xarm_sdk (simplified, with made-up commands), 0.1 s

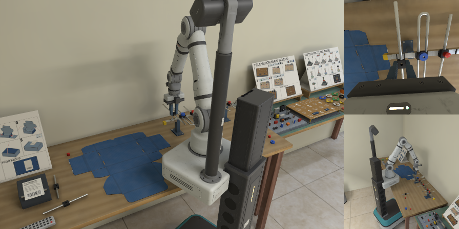R 418 -181 151, 0 0 -100, -33 -94 0, 21. Base. Camera -576 969 1003, 57 -65 -49, -74 -67 2
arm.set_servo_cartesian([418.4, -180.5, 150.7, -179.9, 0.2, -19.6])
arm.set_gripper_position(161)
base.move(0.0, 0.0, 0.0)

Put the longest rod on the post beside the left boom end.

arm.set_servo_cartesian([418.6, -180.4, 147.9, -179.9, 0.1, -19.6])
arm.set_gripper_position(76)
base.move(0.1, 0.0, 0.0)
